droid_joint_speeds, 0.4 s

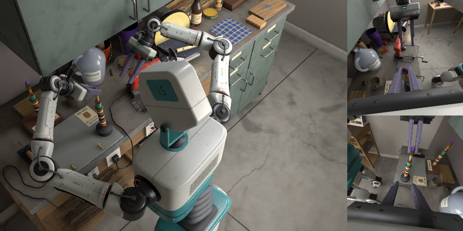R joints 117 58 -99 87 -42 79 125, 489 -194 257, 5 66 -75, 100 -8 0, 44. L joints 100 25 -72 76 -61 76 -35, 515 -38 283, 0 -70 -71, -100 0 0, 18. Torso joints 349. Base. Camera -377 598 1436, 38 -50 -78, -78 -63 2

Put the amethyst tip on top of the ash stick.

[0.00, 0.00, 0.00, 0.00, 0.00, 0.00, 0.00, 0.66, -0.04, 0.03, -0.01, 0.04, -0.01, -0.03, -0.01, 1.00, 0.000, 0.000, 0.000, 0.000]
